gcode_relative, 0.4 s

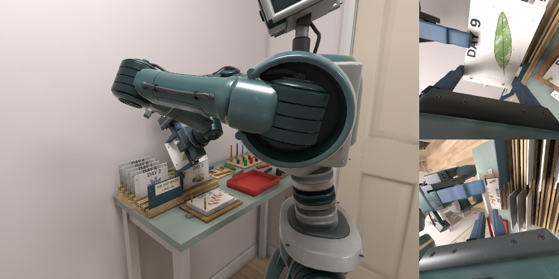R 426 -233 237, -52 25 -82, 74 -35 -58, 17. L 420 -163 196, 74 -35 -57, -52 24 -82, 104. Base. Camera 62 627 452, 27 -93 -23, -96 -28 -1

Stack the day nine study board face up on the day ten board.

T2 G91 G1 X-17.0 Y6.7 Z-23.1 A0.6 B1.3 C-0.4 S95.5
